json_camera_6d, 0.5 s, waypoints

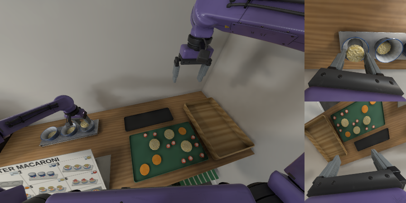R 144 -96 418, 0 65 76, -100 3 -3, 94. L -463 142 689, 0 65 76, -100 7 -6, 57. Base. Head -2 49. Camera 1531, 0 -65 -76
{"right": {"position": [0.144, -0.096, 0.418], "rotation": [0.041, 0.758, -0.652, -0.999, 0.030, -0.027], "gripper": 0.094}, "left": {"position": [-0.463, 0.142, 0.689], "rotation": [0.088, 0.755, -0.650, -0.996, 0.065, -0.059], "gripper": 0.057}, "base": [0.000, 0.000, 0.000], "head": [-0.039, 0.860]}

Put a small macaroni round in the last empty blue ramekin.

{"right": {"position": [0.144, -0.096, 0.418], "rotation": [0.041, 0.758, -0.651, -0.999, 0.030, -0.027], "gripper": 0.094}, "left": {"position": [-0.462, 0.161, 0.710], "rotation": [0.088, 0.755, -0.650, -0.996, 0.065, -0.059], "gripper": 0.050}, "base": [0.000, 0.000, 0.000], "head": [-0.039, 0.860]}
